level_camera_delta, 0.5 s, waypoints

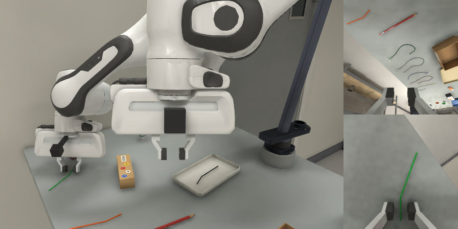R -294 460 716, -1 94 -34, -100 0 3, 22. L 5 239 424, 0 98 -21, 100 0 4, 22. Camera 476, 0 37 93, 100 -1 0

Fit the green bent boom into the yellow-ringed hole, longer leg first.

R500502500500500500478 L500500500
